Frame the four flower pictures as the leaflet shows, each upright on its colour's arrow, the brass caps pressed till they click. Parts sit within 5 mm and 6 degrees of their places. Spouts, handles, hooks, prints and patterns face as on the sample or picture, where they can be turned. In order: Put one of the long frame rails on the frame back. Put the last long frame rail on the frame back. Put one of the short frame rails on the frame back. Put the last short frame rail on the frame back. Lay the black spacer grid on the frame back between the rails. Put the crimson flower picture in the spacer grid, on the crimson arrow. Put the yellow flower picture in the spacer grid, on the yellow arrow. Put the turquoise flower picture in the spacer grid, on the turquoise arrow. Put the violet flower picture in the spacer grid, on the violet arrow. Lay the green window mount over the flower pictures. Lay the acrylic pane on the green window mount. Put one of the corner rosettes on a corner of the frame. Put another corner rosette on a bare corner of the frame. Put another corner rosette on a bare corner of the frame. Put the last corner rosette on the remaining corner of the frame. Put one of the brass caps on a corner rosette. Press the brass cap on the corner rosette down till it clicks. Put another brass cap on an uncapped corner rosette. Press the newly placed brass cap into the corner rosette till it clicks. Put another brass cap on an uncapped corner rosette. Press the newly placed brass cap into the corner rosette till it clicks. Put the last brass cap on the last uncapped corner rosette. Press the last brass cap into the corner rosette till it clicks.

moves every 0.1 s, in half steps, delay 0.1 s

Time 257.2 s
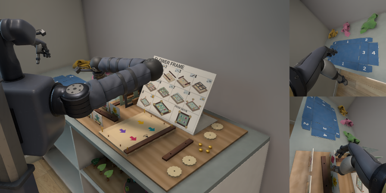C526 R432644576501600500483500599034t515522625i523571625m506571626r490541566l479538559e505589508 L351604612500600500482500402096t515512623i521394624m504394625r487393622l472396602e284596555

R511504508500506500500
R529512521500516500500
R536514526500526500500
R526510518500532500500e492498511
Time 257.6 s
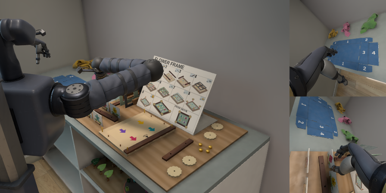C526 R437646579500600500493500600034t515522625i523571625m506571626r490541566l479538559e505590508 L351604612500600500482500402096t515512623i521394624m504394625r487393622l472396602e284596555

R509506509500536500500e485490520
R503504507500538500500
R501504506500538500500
R503504507500536500500
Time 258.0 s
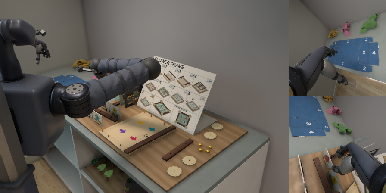C526 R438647581500600500520500598034t515522625i523571625m506571626r490541566l479538559e502589513 L350605612500600500482500402096t515512623i521394624m504394625r487393622l472396602e284596555

R503506505500536498500
R501506504500536498500
R501504504500538500500
R503504505500538500500
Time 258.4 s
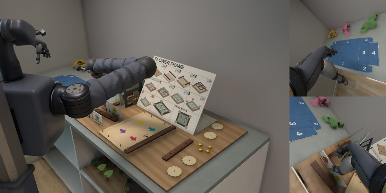C526 R439648582500600500546500589034t515522625i523571625m506571626r490541566l479538559e497590518 L351604612500600500482500402096t515512623i521394624m504394625r487393622l472396602e284596555

R503506505500536500500
R503506505500536500500e472494526
R503504505500538500500
R503504505500538500500
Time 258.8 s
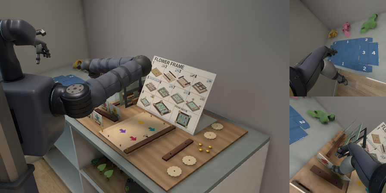C526 R440649583500600500569500573034t515522625i523571625m506571626r490541566l479538559e492589524 L351605612500600500482500402096t515512623i521394624m504394625r487393622l472396602e284596555

R501506504498536500500
R503504505498536498500
R503504505500536500500
R501506504500536500500e475502520
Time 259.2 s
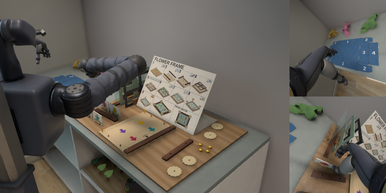C526 R440650584500600500586500552034t515522625i523571625m506571626r490541566l479538559e486591528 L351605612500600500482500402096t515512623i521394624m504394625r487393622l472396602e284596555

R501506504500538500500e471486520
R501504506500538500500e469480519
R503504507500536500500e469482517
R503504505500536500500e469478515
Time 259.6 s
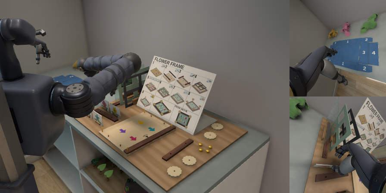C526 R441651585500600500597501526034t515522625i523571625m506571626r490541566l479538559e480588532 L351605612500600500482500402096t515512623i521394624m504394625r487393622l472396602e284596555

R503504505500536500500e470476514
R503504505500536500500e467480515
R503504505500538500500e470484514
R503504505500538500500e470488514
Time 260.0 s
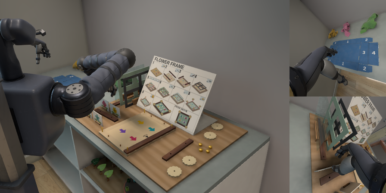C526 R442653586500600500600500499034t515522625i523571625m506571626r490541566l479538559e474584535 L351604612500600500482500402096t515512623i521394624m504394625r487393622l472396602e284596555

R503504505500536500500e468486513
R503506505500536500500e468484511
R503504505500536500500e468486511
R503504507500538500500
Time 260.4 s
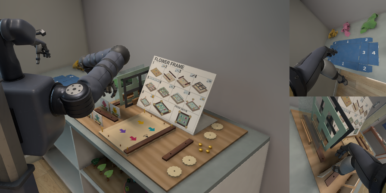C526 R442654588500600500595500469034t515522625i523571625m506571626r490541566l479538559e467581538 L351605612500600500482500402096t515512623i521394624m504394625r487393622l472396602e284596555

R503506509500538500500
R506512511500536500500
R510516516500536500500e478518511
R511520520500536500500
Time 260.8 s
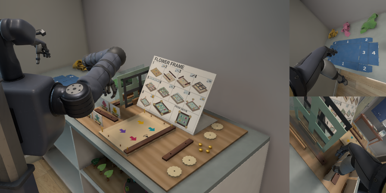C526 R444656591500600500583500444034t515522625i523571625m506571626r490541566l479538559e463585540 L351604612500600500482500402096t515512623i521394624m504394625r487393622l472396602e284596555

R510522524500536500500
R512526524500534500500
R513524522500528500500
R508516515500520500500
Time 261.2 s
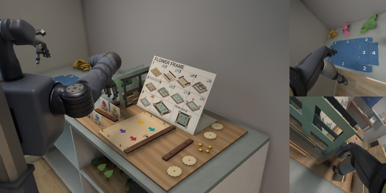C526 R446661595500600500569500428034t515522625i523571625m506571626r490541566l479538559e457592543 L351605612500600500482500402096t515512623i521394624m504394625r487393622l472396602e284596555

R505508509500512500500
hold
hold
hold
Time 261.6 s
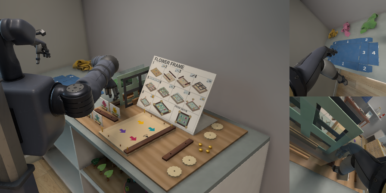C526 R447662596500600500565500424034t515522625i523571625m506571626r490541566l479538559e455594544 L351604612500600500482500402096t515512623i521394624m504394625r487393622l472396602e284596555

R502510500
R504522501
R504536501
R506544501502498498500
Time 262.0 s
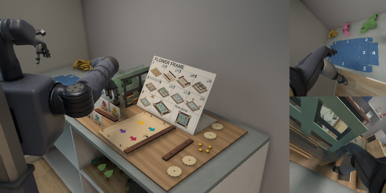C526 R447666596500600500565500424034t515522625i523571625m506571626r490541566l479538559e455597544 L351604612500600500482500402096t515512623i521394624m504394625r487393622l472396602e284596555

R504540501
R504528501
R502516502
R500510502
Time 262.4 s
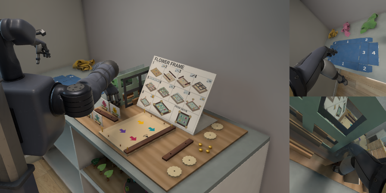C526 R448673597500600501566500425034t515522625i523571625m506571626r490541566l479538559e454601544 L351604612500600500482500402096t515512623i521394624m504394625r487393622l472396602e284596555

R500506500
hold
Rt500505500i500497501m500496500
Rm500495500
Rt500506500i500495500
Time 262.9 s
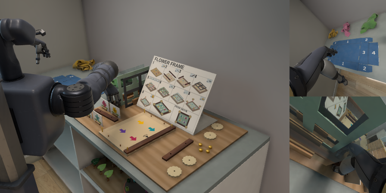C526 R448673597501600501566500425030t515524625i523570626m506570625r490541566l479538559e454601544 L351604612500600500482500402096t515512623i521394624m504394625r487393622l472396602e284596555

Rt500506500i500493500m500495500
Rt500506500m500495500
Rt500504499i500492499m500495500
Rt500500499i500490498m500500499
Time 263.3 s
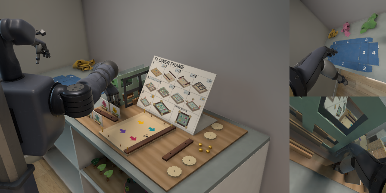C526 R448673596501600501566500424023t515528625i524566626m506566626r490541566l479538559e454601544 L351604612500600500482500402096t515512623i521394624m504394625r487393622l472396602e284596555

Ri500493499
Rt501516496i499492498m500493498r500500499l500501499
Rt503530490i498486495m500486495r500500497l501501498
Rt504538484i497481492m499482492l501501497
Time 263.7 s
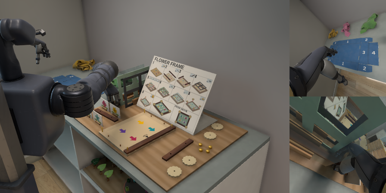C526 R448673596501600501565500424021t515528624i524565626m506565625r490541565l478539558e454601544 L351604612500600500482500402096t515512623i521394624m504394625r487393622l472396602e284596555

R497502504t504536485i497480493m499482492r500500497
R498494502r500500497l501500498
R498482502l500500498
R500470500t505536484r500500497l500500498
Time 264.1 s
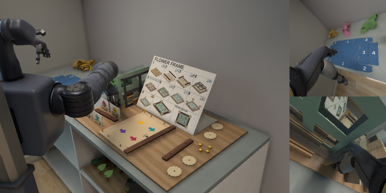C526 R448672597501600501566500425019t515529625i525563626m506564625r490541561l479540555e454600544 L351605612500600500482500402096t515512623i521394624m504394625r487393622l472396602e284596555

R500462498
R500458498r500501497l500501498e504470501
R500460500
R500466500
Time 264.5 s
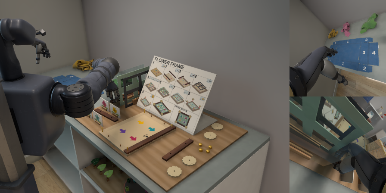C526 R448664597500600501566500425019t515529625i525564626m506564625r490541558l478540553e455595544 L351604612500600500482500402096t515512623i521394624m504394625r487393622l472396602e284596555

R500476500r500501498l500501499
R502484500
R500492500
hold
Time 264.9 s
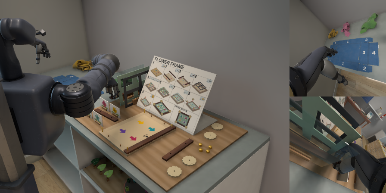C526 R448660597500600501566500425019t515529625i525564626m506564625r490542556l478541551e456593543 L351605612500600500482500402096t515512623i521394624m504394625r487393622l472396602e284596555

hold
hold
R500490498
R500476498502502502500
R498452498505502505500
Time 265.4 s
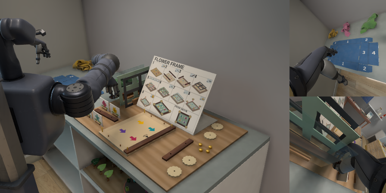C526 R448657597500600501565501424019t515529625i525564626m506564625r490542556l478541551e457591543 L351605612500600500482500402096t515512623i521394624m504394625r487393622l472396602e284596555

R499434496509500507500
R499424494509500507500e526448486
R497422493509502507500e521446483
R495422495509502507500e513438480
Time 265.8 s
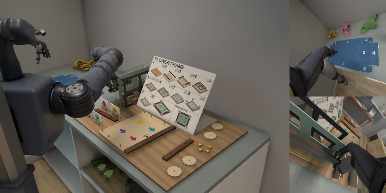C526 R447642596494600508564509424019t515529625i525564626m506564625r490542556l478541551e462581540 L351605612500600500482500402096t515512623i521394624m504394625r487393622l472396602e284596555

R497420495509502507500e507434479
R497420495509500507500e502432476
R497422495509500509500e500434474
R501426492507498507500e504444472
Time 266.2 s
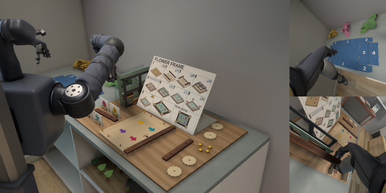C526 R446628595489598514563517425019t515529625i525564626m506564625r490542556l478541551e463567535 L351605612500600500482500402096t515512623i521394624m504394625r487393622l472396602e284596555

R504434486505494505500e514458472
R512448478503486505500e527464468
R519460469502476502500
R526472460500468500500
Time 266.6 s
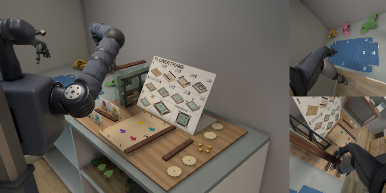C526 R448615592484597516568523430019t515529625i525564626m506564625r490542556l478541551e468558528 L351605612500600500482500402096t515512623i521394624m504394625r487393622l472396602e284596555

R529480454500464498500
R532484452498462498500
R532484452498462498500t506536484i496480492r500501499l500500499
R531484454498462498500
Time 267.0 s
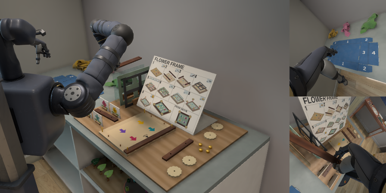C526 R454611582481598511584522451019t515529625i525564626m506564625r490542556l478541551e480554518 L351604612500600500482500402096t515512623i521394624m504394625r487393622l472396602e284596555

R529486454499462496500
R529488458499462496500
R526488464499462496500e535494455
R523490471498462498500e530496460
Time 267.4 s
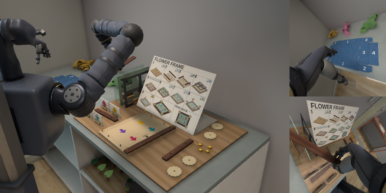C526 R460608573481598505595519476019t517529625i525564626m506564625r490543555l478541550e489553508 L351605612500600500482500402096t515512623i521394624m504394625r487393622l472396602e284596555

R517494478498464498500e528500466
R514498488501464496500
R511500494501462496500
R509504497500462498500t503536484m499483492
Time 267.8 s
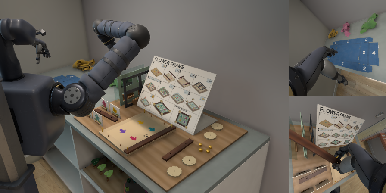C526 R464607568484599499598517507019t517529625i525564626m506563625r490543555l478541550e494554502 L351604612500600500482500402096t515512623i521394624m504394625r487393622l472396602e284596555

R506506501500462498500
R506506503503462496500
R506504503503462496500
R506504503502462498500
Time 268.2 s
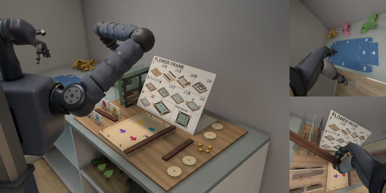C526 R465608568486599495594515531019t516529625i525564626m506563625r490543555l478541550e498557498 L351605612500600500482500402096t515512623i521394624m504394625r487393622l472396602e284596555

R506506503502462498500
R506506503502462498500
R506504503502462498500
R506504503502464498500
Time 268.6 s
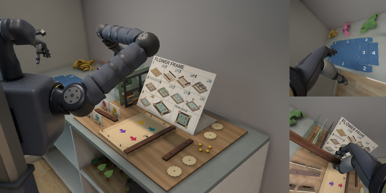C526 R467609569489599493582513556019t516529625i525564626m506563625r490543555l478541550e503561494 L351605612500600500482500402096t515512623i521394624m504394625r487393622l472396602e284596555

R506504501503464496500
R506506501504462499500
R506506501504462499500
R508506501502462498500
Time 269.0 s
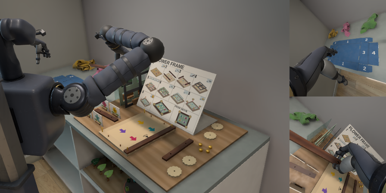C526 R468610569493599492563510577019t516529625i525564626m506563625r490543555l478541550e507565490 L351605612500600500482500402096t515512623i521394624m504394625r487393622l472396602e284596555

R506504503502462498500
R506504503504462501500
R506504501504462501500e516520474
R508506501504462499500
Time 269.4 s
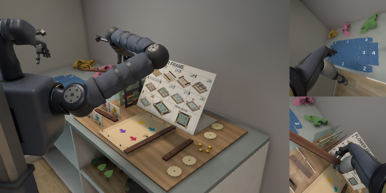C526 R470612570497600493539508592019t516529625i525564626m506563625r490543555l478541550e511570485 L351605612500600500482500402096t515512623i521394624m504394625r487393622l472396602e284596555

R508508501504462499500
R510516500502462500500
R514524500502462500500
R519534497504462501500
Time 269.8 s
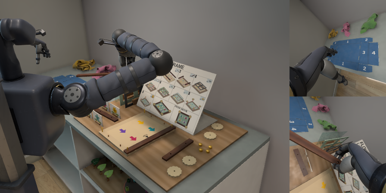C526 R472615570500600494509506599019t516529625i525563626m506563625r490543555l478541550e514576481 L351605612500600500482500402096t515512623i521394624m504394625r487393622l472396602e284596555

R523544495504462501500
R528554492504462501500
R531562493504462501500
R534572491504462503500
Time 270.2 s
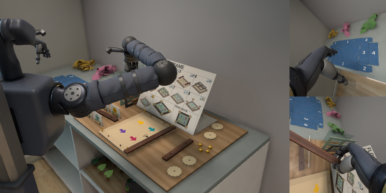C526 R477624569501600496484504599019t516529625i525563626m506563625r490543555l478541550e517585475 L351604612500600500482500402096t515512623i521394624m504394625r487393622l472396602e284596555

R536576489504462503500e508532473
R538578490504462501500e505524479
R538578490504462501500
R536576489502464500500
